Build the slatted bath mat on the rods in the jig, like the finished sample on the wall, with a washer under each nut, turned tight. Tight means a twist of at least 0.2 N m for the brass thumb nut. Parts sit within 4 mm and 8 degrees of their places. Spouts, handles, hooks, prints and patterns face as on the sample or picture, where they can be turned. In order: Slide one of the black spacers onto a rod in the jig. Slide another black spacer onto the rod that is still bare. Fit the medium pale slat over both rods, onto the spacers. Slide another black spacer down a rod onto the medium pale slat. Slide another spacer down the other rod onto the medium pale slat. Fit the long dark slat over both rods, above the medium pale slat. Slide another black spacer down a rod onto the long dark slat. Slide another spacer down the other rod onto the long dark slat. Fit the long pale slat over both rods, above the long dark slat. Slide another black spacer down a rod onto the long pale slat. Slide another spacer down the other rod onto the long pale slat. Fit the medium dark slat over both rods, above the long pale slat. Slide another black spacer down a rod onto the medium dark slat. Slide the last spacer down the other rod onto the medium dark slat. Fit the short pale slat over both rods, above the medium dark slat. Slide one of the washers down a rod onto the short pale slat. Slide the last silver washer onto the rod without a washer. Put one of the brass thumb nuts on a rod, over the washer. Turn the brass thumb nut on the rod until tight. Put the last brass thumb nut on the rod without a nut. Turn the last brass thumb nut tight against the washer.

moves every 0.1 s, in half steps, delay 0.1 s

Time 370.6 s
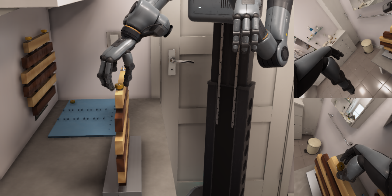C520 R480571477500600500418500442035t516521623i526573625m506572625r487540564e492537581 L568542479500600499523500597096t517513622i529394623m506393625r482393621e616564538

hold
hold
hold
hold
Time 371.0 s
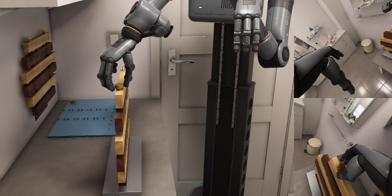C520 R481571476499600500418499442034t517521623i526572625m506572625r487540567e492537581 L568542478500600500523500597096t517513622i529394623m506393625r482393621e616564538

hold
R500500500
hold
hold
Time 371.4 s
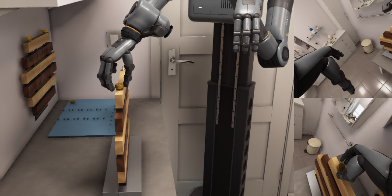C520 R481571476500600500418499443034t517521623i526572625m506572625r487540567e492537581 L568542478500600500523500597096t517513622i529394623m506393625r482393621e616564538

R502500504i500499500m500499500
R504500504t500504500i500495500m500495500
hold
R502500500500502500500t500504500i500495500m500495500
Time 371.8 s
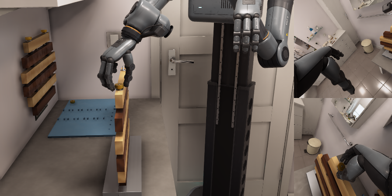C520 R481571477500600500418499443032t517522623i526571625m506570625r487540567e492537581 L568542478500600500523500597096t517513622i529394623m506393625r482393621e616564538

R502500500500516500500t500503500i500495500m500495500
R500500500500532500500t500503500i500495500m500495500
R500500500500538500500t500503500i500499500m500495500
R502500500500538500500t500499500m500495500
